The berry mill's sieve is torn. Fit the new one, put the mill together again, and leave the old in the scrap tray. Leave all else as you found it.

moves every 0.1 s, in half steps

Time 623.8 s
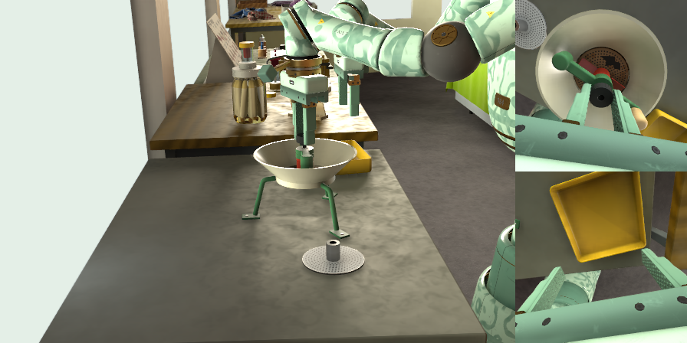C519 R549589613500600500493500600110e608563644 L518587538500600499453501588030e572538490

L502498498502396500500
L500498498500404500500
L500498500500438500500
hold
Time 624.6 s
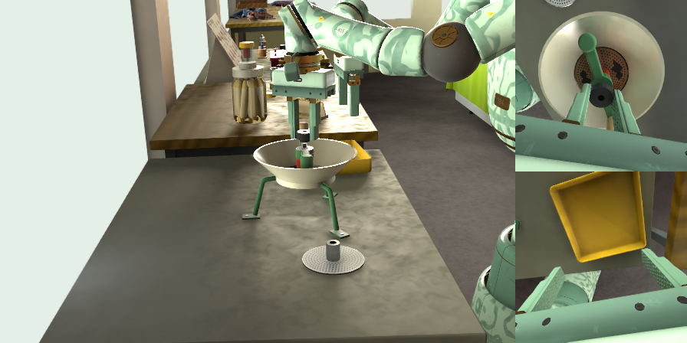C519 R549589613500600500493500600110e608563644 L518585537500600500414500551030e572538490

L506450473500522500500
L511460453500526500500
L512478427498532500500
L517492407498536500500
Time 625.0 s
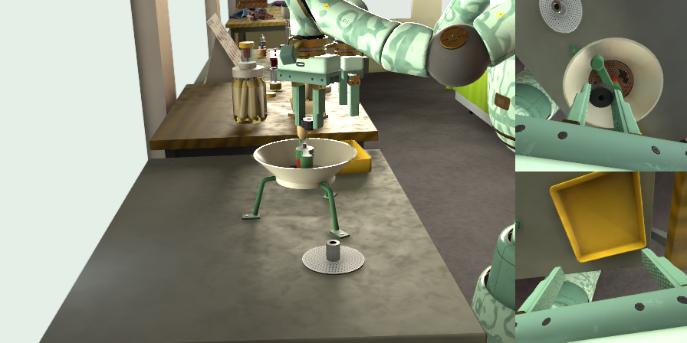C519 R549589613500600500493500600110e608563644 L520577525499600500428500569030e571538480

L519498396500538498500e515506399
L519500389500538498500
L520500386498538498500
L521500388498538498500
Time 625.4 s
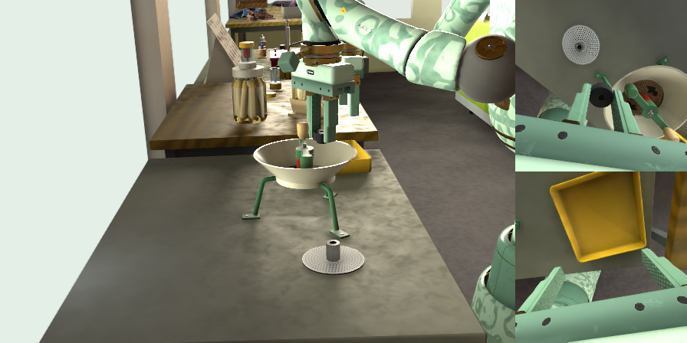C519 R549589613500600500493500600110e608563644 L524576502499600500449500586030e576540459

L521500388498538498500
L521502388498538500500e543496417
L518500391500538500500e545496426
L519502398500538498500e544502442
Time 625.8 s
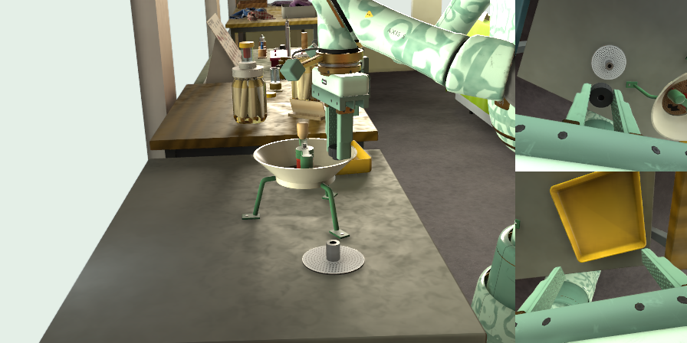C519 R549589613500600500493500600110e608563644 L528576479499600500475499597030e585540442

L515508415498538498500
L511514431498536500500
L510528437498536500500
L512544437500534500500
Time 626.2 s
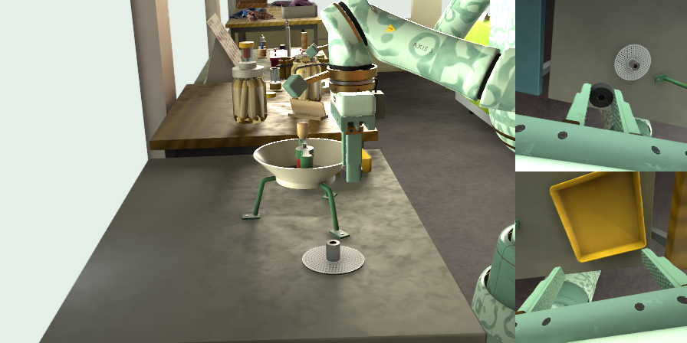C519 R549589613500600500493500600110e608563644 L531581464500600500502500600030e593542435

L510568447500534500500e541548507
L507590459500534502500
L505606477498528502500
L502610490498520502500
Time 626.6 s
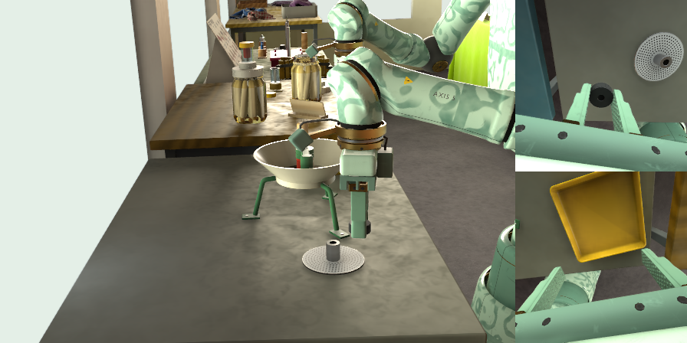C519 R549589613500600500493500600110e608563644 L532601456500600500524500597030e601553438

L498606500
L498600502
L500580502
L501558504
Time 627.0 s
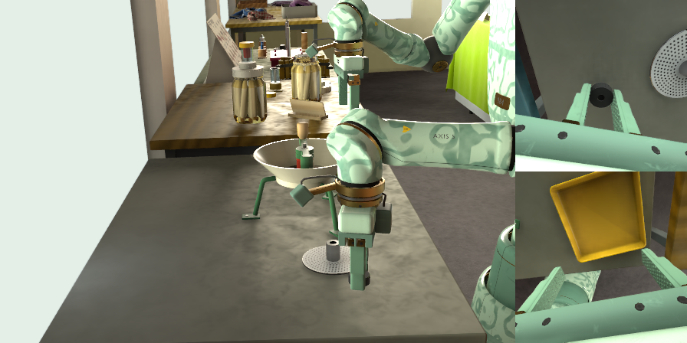C519 R549589613500600500493500600110e608563644 L532620456500600500527500596030e603558444

L499536504
L500522502
L500510500500500500500
hold
hold
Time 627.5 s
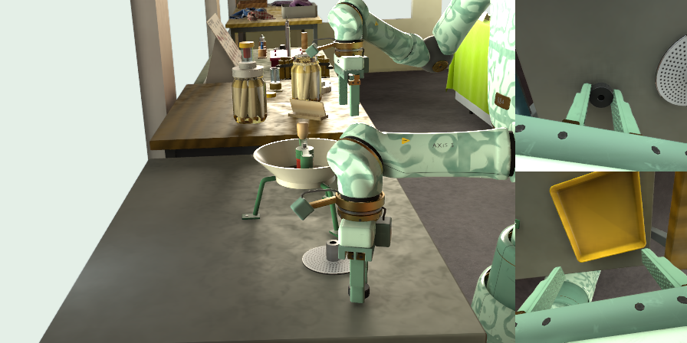C519 R549589613500600500493500600110e608563644 L532624456500600500527501596030e603559445

L500502502500500500513
hold
L500500502
L500494500
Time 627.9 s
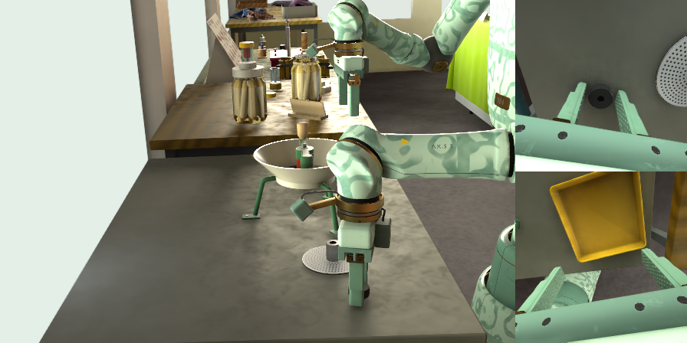C519 R549589613500600500493500600110e608563644 L532624456500600499527501596043e603559446

L502476500
L502454500
L500426498
L500404500500502500500
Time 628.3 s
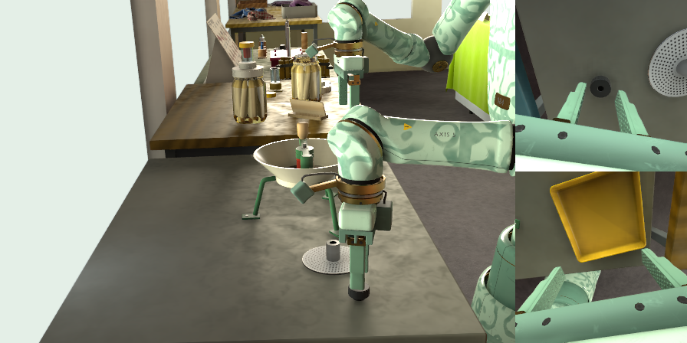C519 R549589613500600500493500600110e608563644 L532615456500600499527501596043e603558443

L502392500500508500500
L501388504500514498500
L498390518500524498500
L494398534500532498506e464460488
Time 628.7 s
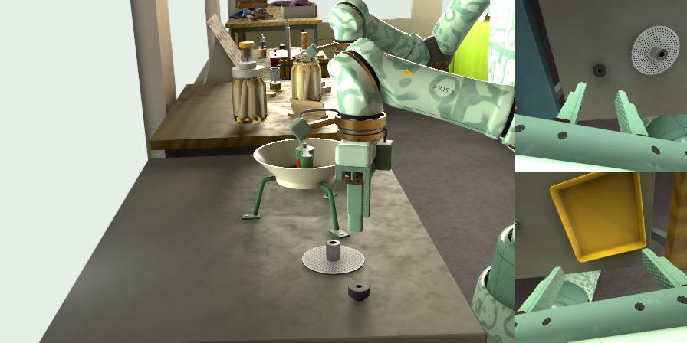C519 R549589613500600500493500600110e608563644 L532592458499600500536500593043e600551437

L493420550500536500500e459462499
L490442561500536500500e458460503
L490464563500536498500e460470512
L489478565500538498500e463478520
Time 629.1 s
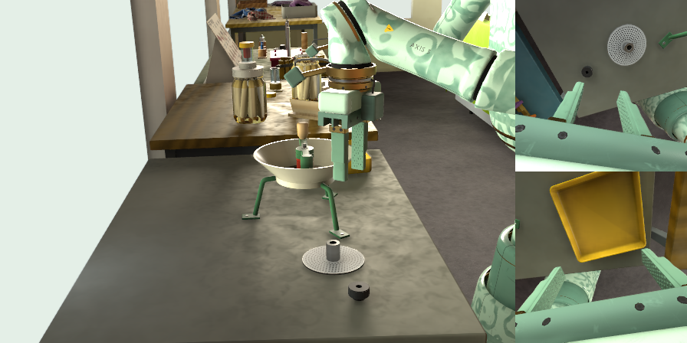C519 R549589613500600500493500600110e608563644 L530579470500600500559501581049e592543437

L486490579500538500500e460484532
L485494595500538500500e456494552
L484498607500538500500e456502570
L481498611500538500500e458504579
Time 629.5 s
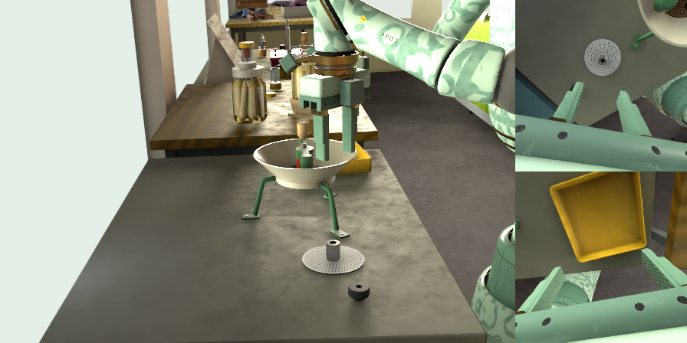C519 R549589613500600500493500600110e608563644 L527578489500600499580500561049e583542448

L481498611500536500500e462504586
L483500611500536500500
L483498611500538500500
L481498611502538500500
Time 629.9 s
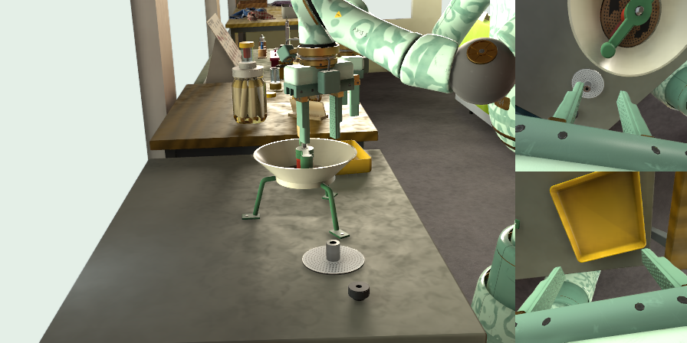C519 R549589613500600500493500600110e608563644 L523578512501600499593500537049e575541467

L482500607502538502500
L484504597502536502500
L488518579500534502500
L491536559500530500500
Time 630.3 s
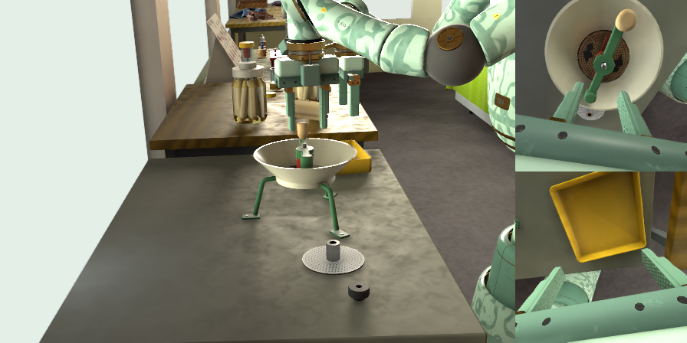C519 R549589613500600500493500600110e608563644 L519579533500600499599500511049e572538486

L494556534502522500500
L497564514502514502500
L500554502502508502500
L500536498
